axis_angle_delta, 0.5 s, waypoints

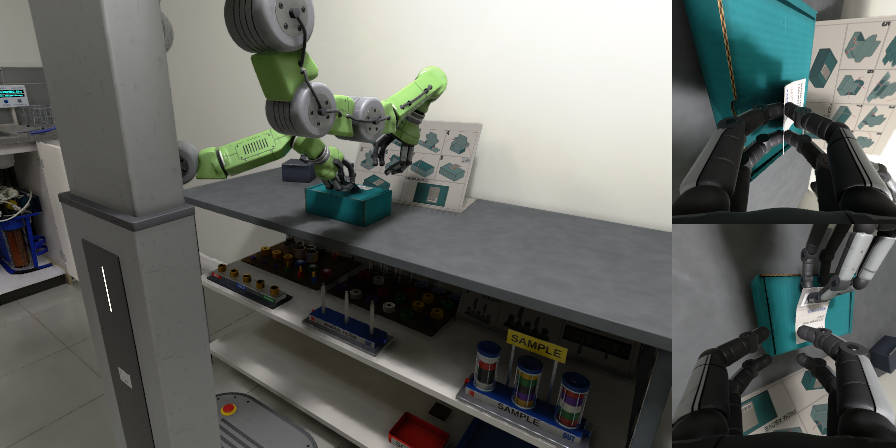R 584 -134 164, -13 42 -90, 9 91 42, 30, tips 19 -23 146, 18 23 147, -18 23 147, -18 -23 146. L 525 -35 113, 77 0 -64, 64 -1 77, 0, tips 18 5 145, 18 -6 145, -18 -5 145, -18 6 145. Base. Camera -468 -758 421, 75 57 -34, 61 -79 0

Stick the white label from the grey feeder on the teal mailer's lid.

right position: 0.6 4.9 -1.2; rotation: -0.91 0.42 -0.04 0.1; gripper: 3.0; thumb: 0.0 0.0 0.0; index: 0.0 0.0 0.0; middle: 0.0 0.0 0.0; ring: 0.0 0.0 0.0
left position: 0.0 0.0 0.0; rotation: 0.20 -0.10 -0.98 0.8; thumb: 0.0 -1.5 -0.8; index: 0.0 1.8 -0.9; middle: 0.0 1.9 -1.0; ring: 0.0 -2.2 -1.3
base: 0.0 0.0 0.0
